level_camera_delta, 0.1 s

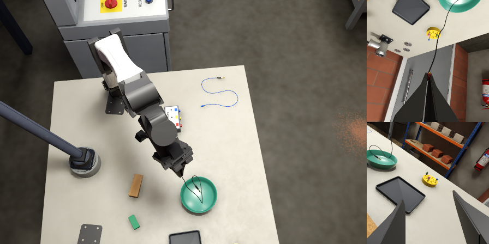R -104 1021 -9, 83 17 53, 52 -57 -64, 75. L -33 878 275, 44 69 -57, 77 4 63, 4. Camera 1151, -2 90 43, 100 2 0

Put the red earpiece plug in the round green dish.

L500500500500500500496
